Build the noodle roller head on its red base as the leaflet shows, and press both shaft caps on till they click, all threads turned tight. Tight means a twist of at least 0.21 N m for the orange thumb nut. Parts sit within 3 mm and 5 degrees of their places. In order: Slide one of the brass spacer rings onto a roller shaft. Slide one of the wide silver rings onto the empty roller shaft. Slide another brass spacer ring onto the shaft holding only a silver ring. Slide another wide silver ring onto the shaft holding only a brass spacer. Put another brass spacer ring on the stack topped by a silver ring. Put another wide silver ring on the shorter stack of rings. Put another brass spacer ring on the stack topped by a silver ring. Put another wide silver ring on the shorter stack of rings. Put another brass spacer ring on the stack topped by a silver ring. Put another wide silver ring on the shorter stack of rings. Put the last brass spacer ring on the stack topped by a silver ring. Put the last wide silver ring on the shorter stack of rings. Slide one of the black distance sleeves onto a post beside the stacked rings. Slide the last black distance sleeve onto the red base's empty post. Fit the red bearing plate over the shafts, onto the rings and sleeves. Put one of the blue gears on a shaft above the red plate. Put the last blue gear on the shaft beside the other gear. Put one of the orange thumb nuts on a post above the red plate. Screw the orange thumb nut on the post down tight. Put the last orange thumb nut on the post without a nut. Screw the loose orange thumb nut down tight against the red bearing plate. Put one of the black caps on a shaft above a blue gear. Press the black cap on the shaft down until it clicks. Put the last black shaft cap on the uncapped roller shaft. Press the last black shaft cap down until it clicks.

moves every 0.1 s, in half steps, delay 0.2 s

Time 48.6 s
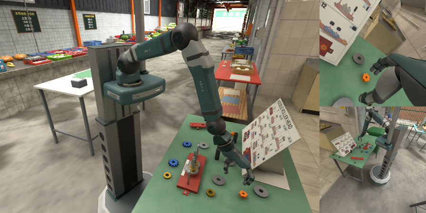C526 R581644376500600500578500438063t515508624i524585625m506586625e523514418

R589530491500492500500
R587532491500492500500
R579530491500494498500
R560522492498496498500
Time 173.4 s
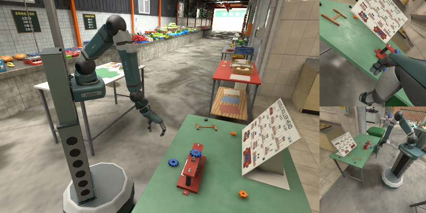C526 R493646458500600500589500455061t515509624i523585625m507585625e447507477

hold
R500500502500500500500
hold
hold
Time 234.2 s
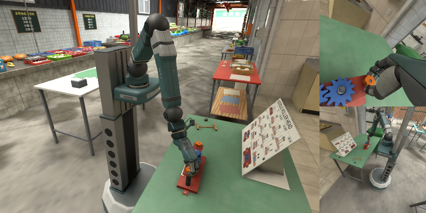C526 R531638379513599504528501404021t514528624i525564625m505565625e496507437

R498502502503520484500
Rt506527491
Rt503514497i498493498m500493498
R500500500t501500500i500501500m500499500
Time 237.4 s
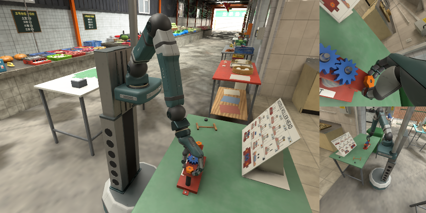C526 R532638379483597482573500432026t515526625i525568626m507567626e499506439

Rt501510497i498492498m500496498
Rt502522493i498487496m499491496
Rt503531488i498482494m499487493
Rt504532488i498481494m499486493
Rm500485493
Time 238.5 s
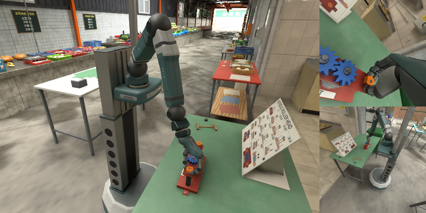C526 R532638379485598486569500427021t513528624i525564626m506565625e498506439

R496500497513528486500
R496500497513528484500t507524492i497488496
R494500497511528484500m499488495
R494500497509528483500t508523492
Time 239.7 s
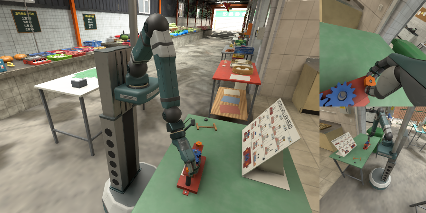C526 R531638379522597504516501401022t510528624i525564626m506566625e496507437

R498500500t513528490m499486495
hold
Rt513526491
Rt506513497i498493498m500493498
Rt499500500i500501500m501500500
Rt500498500i500502500m500502500
Rt501496500i500504500m500504500
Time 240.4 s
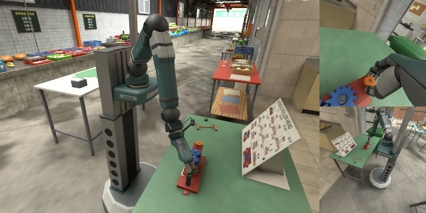C526 R531638379525597504512501401023t510527624i525565626m507566625e496507437

Rt503491500i500510500m500510500
Rt504491500i499509499m500510500
Rt504495500i499505499m500504500
Rt503499500m500499500
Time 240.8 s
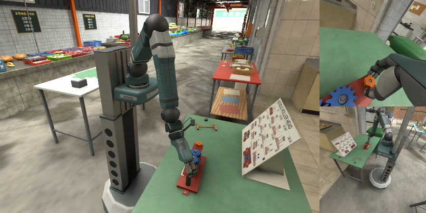C526 R531638379525597504512501401036t511521624i525572626m507573625e496507437

R500500500499494504500
R502500500498482514500t501501500
R504498499495476517500
R504498499495474519500
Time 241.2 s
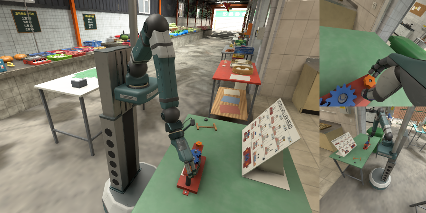C526 R531638379521598504518501402041t515519624i524575625m507575625e496507437

R504500501495472519500
R504500503495472519500
R504498501493474517500
R504498501491474517500
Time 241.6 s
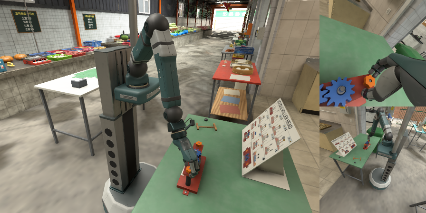C526 R531638379506600503537501407040t515519624i524575625m507574625e497507438

R504500503491472517500
R504500503491472517500
R504500503489474514500
R504500503487474514500
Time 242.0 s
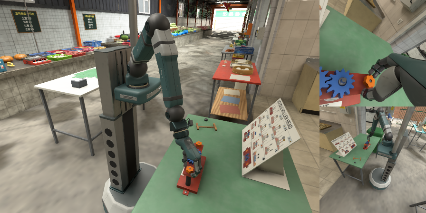C526 R531638379493600497555501416040t515519624i524575625m507574625e497506438

R501500504487472514500
R502500502487474514500
R502500502490480510500
hold
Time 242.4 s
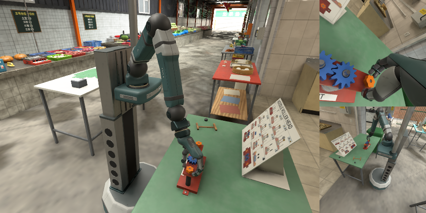C526 R532638379485598485570500429040t515519624i524575625m507574625e498506439

hold
Rt500501500m500499500
Rt500512500i500489500m500488500
hold
Rt500511500i500489500m500489500
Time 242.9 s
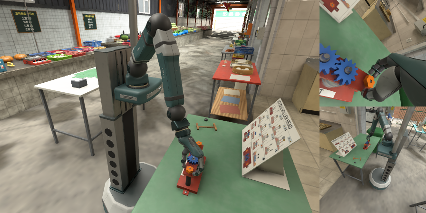C526 R532638379483597482573500432039t515520624i524574625m507574625e499506439

Rt500499500i499500500m500499500
Rt501513496i499495498m499494497
Rt503526491i498489496m499488494
Rt504533487i498484495m499484492
R500500500
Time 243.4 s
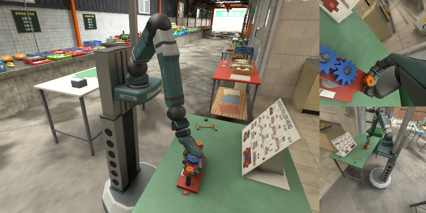C526 R532638379483597483573500432024t515527624i524567625m506566626e499506439

Rt504532487i498483495m499483493
hold
Rt505532487
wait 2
R498500498503506496500t505531488i497485495m500484493
R498500498510518492500
R497500495513524486500t505530488i497486495
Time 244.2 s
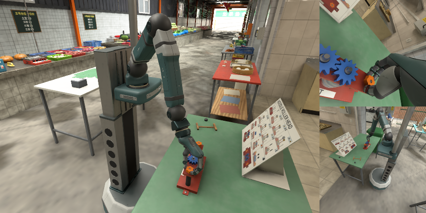C526 R532638379483597483573500431022t514528624i525565625m506565625e499506439

R497500495513528486500
R496500497513528484500t507529489i498487496m499485494
R494500497513528484500t509529489
R494500497511528484500
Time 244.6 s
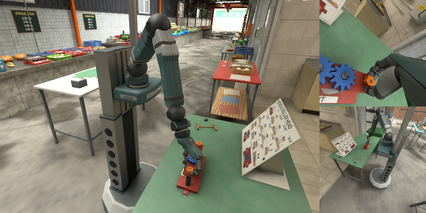C526 R532638379491599493560500420022t511528624i524564625m507566625e498507438

R494500497509528483500t510530489m498484493
R494500497509528483500
R494500497509528483500
R494500497507528483500t511528489m499484494
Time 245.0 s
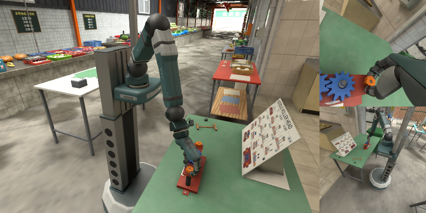C526 R532638379502600501542500409021t511528624i525564625m506566625e497507438

R492500499505528481500
R492500499505528481500
R492500499505528481500t513528490
R494500499503522484500
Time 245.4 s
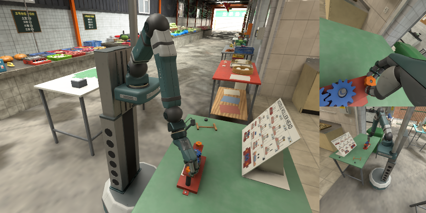C526 R532638379516599504524500403021t510529624i525563625m505566625e496507437

hold
Rt514528490
hold
hold
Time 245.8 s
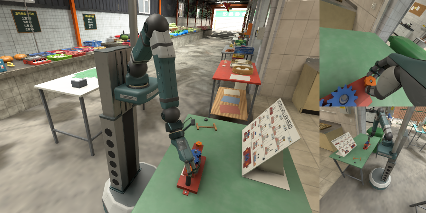C526 R532638379525597504513500401021t510529624i525564625m505566625e496507437

Rt515527490i497488496
hold
R492502497
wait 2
Rt510520494i497491497m500489496
R494500499t503506499i499497499m500497499
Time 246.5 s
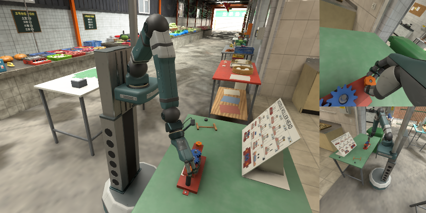C526 R532638379525597503513500401022t512528624i525564625m506566625e496507437

Rt500499500i500501500m500501500
Rt500497500i500503500m500503500
Rt501494500i500505500m500505500
Rt503491500i500509500m500509500
Rt503493500i499509500m500505500
Rt502497500i499505500
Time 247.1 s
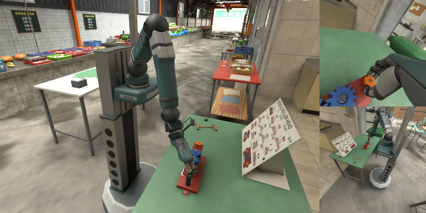C526 R531638379525597504512501401031t512524624i525569625m506571626e496507437

Ri499500500m501499500
hold
R500494500
R502478500
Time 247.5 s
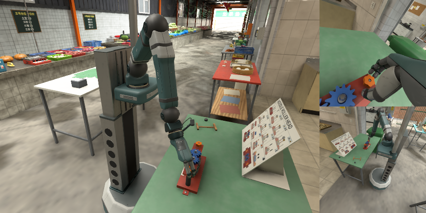C526 R531638379525597504512501401040t515519624i524575626m506574626e496507437

R505456505500498500500t501501501i500499500m500499500
R517432517500494500500t501507499i499496499m500496498
R533422534500488502500t500504500i500496500m500496500
R551438556499480504500t501509498i500495499m500495499
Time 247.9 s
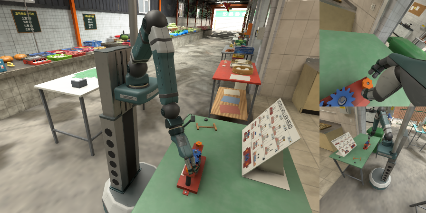C526 R532629381525597504514500401037t515521624i524573625m507573625e494501443

R569460573499474504500t500499500i500501500m500501500
R577478580499470504500t500507499i500497499m500497499
R581488583499468504500t499497501i500501501m500501501
R585490584497468504500
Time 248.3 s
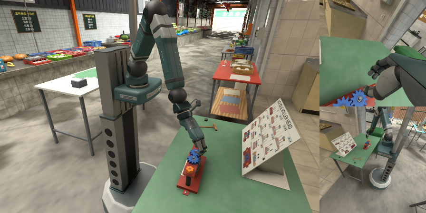C526 R545619394521598507531500405029t515526623i524570625m507570624e496493454

R587492582497468504500t500496501
R587494582499468504500
R587494582499468504500
R590496581497468504500
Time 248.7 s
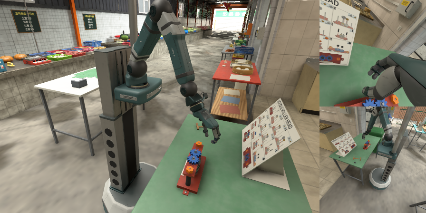C526 R561618411516598509552500415031t515524624i524570626m507570626e502492461

R591496581497468504500
R591498581498468502500
R591500581498470502500
R591500581498470502500
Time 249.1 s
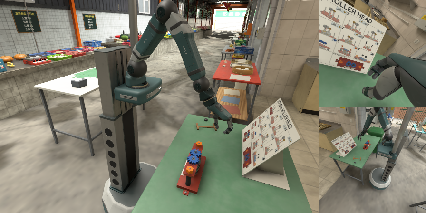C526 R579617427510599510571500429031t515524624i524570626m507570626e509493468

R591498581496470501500
R590498581496472501500
R588498580498474502500
R588500580498474502500
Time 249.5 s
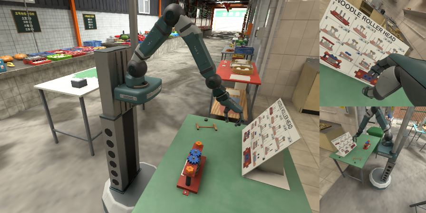C526 R598616443506599509584500446031t515524624i524570626m507570626e517497473

R588498580496474501500
R588498580496474501500
R588498580496476501500
R586500580496478499500
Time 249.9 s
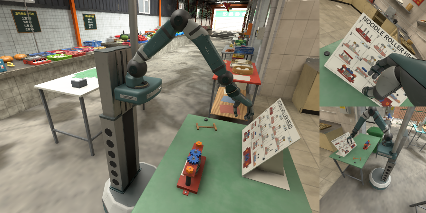C526 R614616456503600508592500461031t515524624i524570626m507570626e524501478

R584500580496478499500
R584500580496478501500
R584500580496478501500
R582504579496480499500
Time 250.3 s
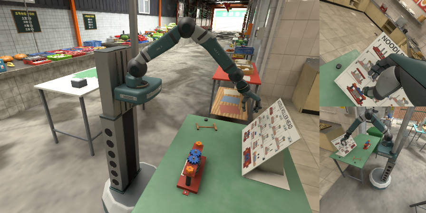C526 R634616475500600504598501479032t515524624i524570626m507570626e535511486

R578512577496482499500
R570538567496484499500
R556566554496488497500
R533592532498492498500
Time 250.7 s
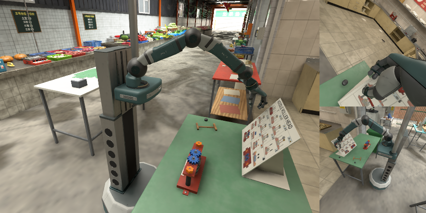C526 R651620490499600501600502493032t515524624i524570626m507570626e544525492

R514606515
R502608502
R500600500
R500576500
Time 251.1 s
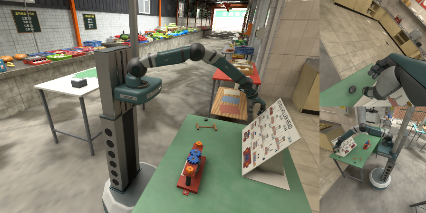C526 R655640494499600500600501497032t515524624i524570626m507570626e550543494

R498550500
R498522498
hold
hold
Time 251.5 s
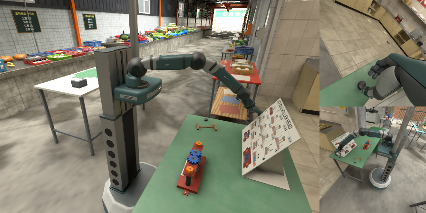C526 R655652495499600500600501497032t515524624i524570626m507570626e552551494

R500500500
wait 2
R502500500
hold
R502500500
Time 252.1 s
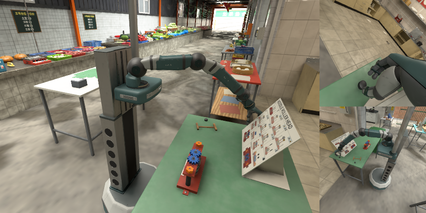C526 R655652494499600500600501497032t515524624i524570626m507570626e552552494

hold
hold
R500510500
R500522500
R500534500
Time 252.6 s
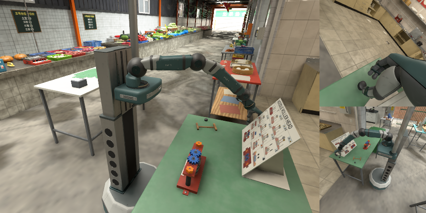C526 R656652494500600500600500497032t515524624i524570626m507570626e552553494

R500536500
R500532500
R500522500
R498512500
